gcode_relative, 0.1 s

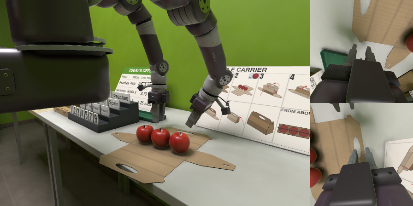R 544 38 47, -9 50 -86, 94 33 10, 25. L 472 168 44, -1 2 -100, -94 -34 0, 30. Base. Camera 6 -500 277, 55 81 -20, 83 -56 -1

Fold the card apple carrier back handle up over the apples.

T2 G91 G1 X0.4 Y0.3 Z-0.2 A0.1 B-0.2 C-0.3 S29.5
